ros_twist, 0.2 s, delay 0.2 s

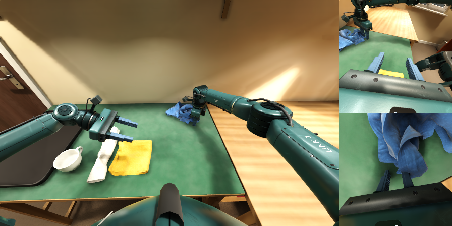R 625 -157 813, 3 -1 -100, 91 -41 3, 30. L 401 139 980, -1 -92 -39, -100 1 -1, 60. Base. Head 0 40. Camera 114 0 1310, 77 0 -64, 0 -100 0

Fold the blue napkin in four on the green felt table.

right_twist: {linear: {x: 0.009, y: 0.000, z: -0.004}, angular: {x: 0.00, y: 0.02, z: 0.00}}
right_gripper: {position: 0.021}
left_twist: {linear: {x: 0.000, y: 0.000, z: 0.000}, angular: {x: 0.00, y: 0.00, z: 0.00}}
left_gripper: {position: 0.060}
cmd_vel: {linear: {x: 0.000, y: 0.000}, angular: {z: 0.00}}
head: {pan: 0.00, tilt: 0.00}
